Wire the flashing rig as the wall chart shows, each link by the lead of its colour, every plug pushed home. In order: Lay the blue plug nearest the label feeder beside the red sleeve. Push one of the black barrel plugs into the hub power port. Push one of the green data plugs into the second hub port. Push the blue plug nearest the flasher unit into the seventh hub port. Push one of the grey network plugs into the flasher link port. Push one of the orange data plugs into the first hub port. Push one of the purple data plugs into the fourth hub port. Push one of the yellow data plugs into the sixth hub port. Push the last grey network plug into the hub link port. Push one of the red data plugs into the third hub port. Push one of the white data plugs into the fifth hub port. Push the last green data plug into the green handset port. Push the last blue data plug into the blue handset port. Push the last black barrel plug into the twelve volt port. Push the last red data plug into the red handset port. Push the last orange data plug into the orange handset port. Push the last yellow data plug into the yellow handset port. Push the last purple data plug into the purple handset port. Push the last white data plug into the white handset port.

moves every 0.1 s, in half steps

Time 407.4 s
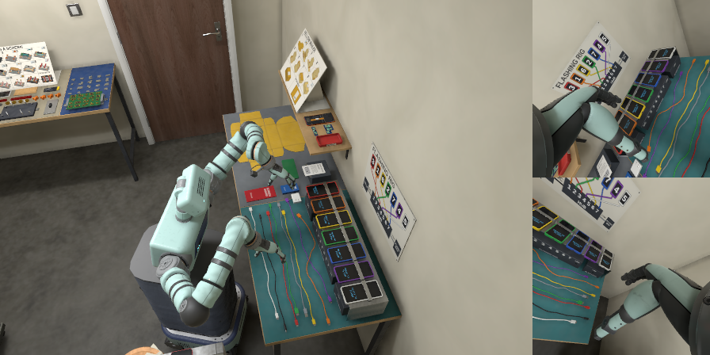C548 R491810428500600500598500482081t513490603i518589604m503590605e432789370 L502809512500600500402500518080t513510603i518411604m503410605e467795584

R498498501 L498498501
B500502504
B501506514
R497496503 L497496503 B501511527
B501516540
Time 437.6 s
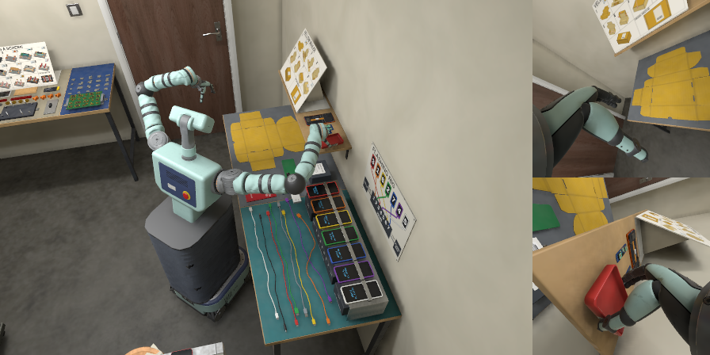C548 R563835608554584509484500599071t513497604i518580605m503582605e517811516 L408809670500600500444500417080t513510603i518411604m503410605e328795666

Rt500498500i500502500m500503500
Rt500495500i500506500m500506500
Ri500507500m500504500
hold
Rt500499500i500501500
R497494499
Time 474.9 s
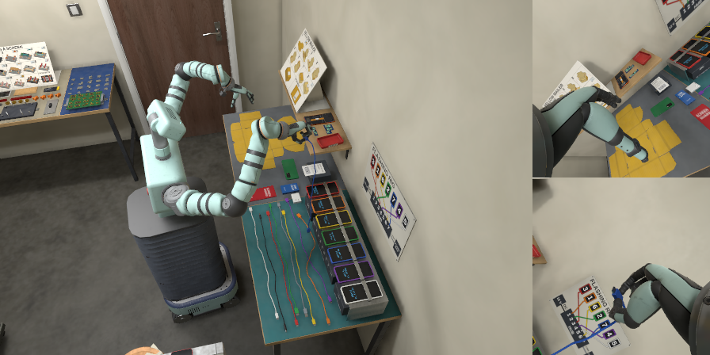C548 R528750518552585502576453545003t513527591i515548592m505537553e460772459 L459786621499600500405499470080t513510603i518411604m503410605e386766664

R507496538499494498500 B497500484
R508496533499494498500 B497500485
R509498531500494500500 B497501486
R506498530502494499500 B497501487
R505496526 B497500488
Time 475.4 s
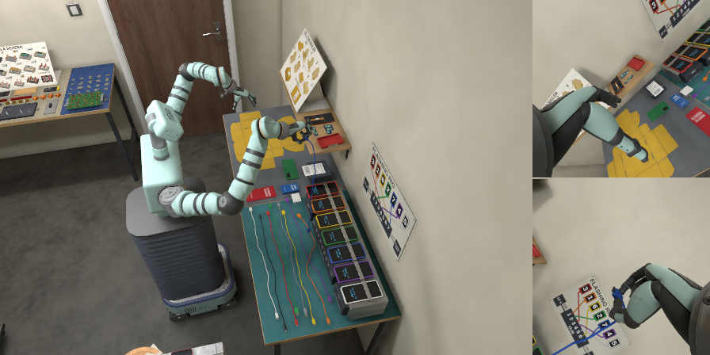C548 R528750518552585502576453545003t513527591i515548592m505537553e456771461 L462786616499600500403499475080t513510603i518411604m503410605e391766663

R504496524499496498500t504517490i504484488 B498500489
R504498522 B498500490
R505498520500496500500 B498500491
R503496516 B498500492
R503496514500498500500 B499501493
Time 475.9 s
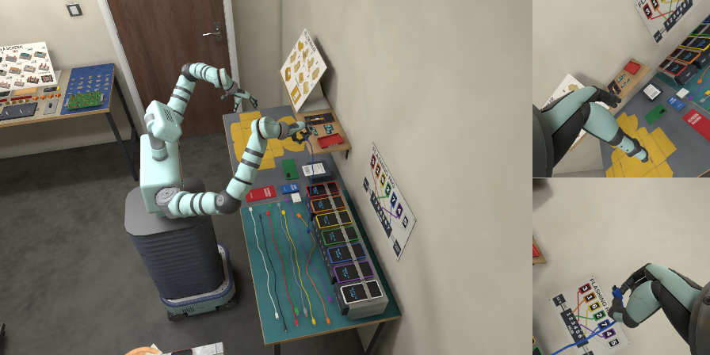C548 R528750517552585501576453545003t516527591i515548592m505537553e454771462 L463786612499600500402499479080t513510603i518411604m503410605e395766661

R500496511 B499501495
R500498511499498498500 B499500496
R498498507 B499500497
R499496503 B499500498
hold
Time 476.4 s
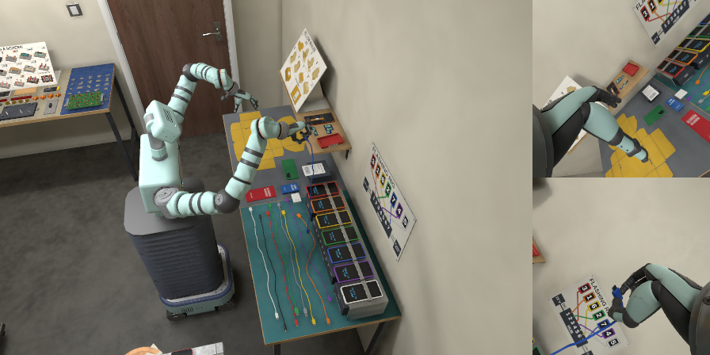C548 R528750518553585501576453545003t516527591i515548592m505537553e453771463 L463786611499600500402499481080t513510603i518411604m503410605e396766661

hold
hold
hold
hold
hold
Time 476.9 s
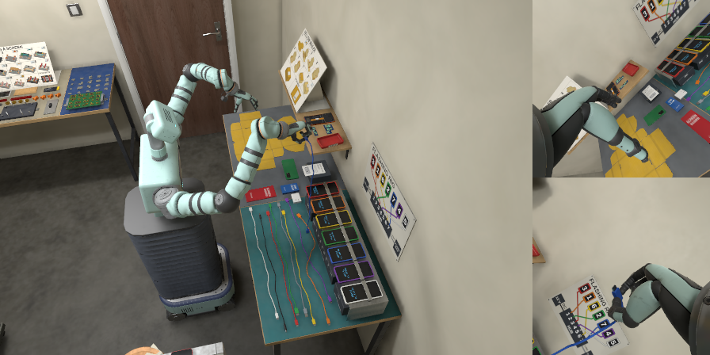C548 R528749518553585501576452545003t516527591i515548592m505537553e453771463 L463786611499600500402499481080t513510603i518411604m503410605e396766661

hold
hold
hold
hold
hold
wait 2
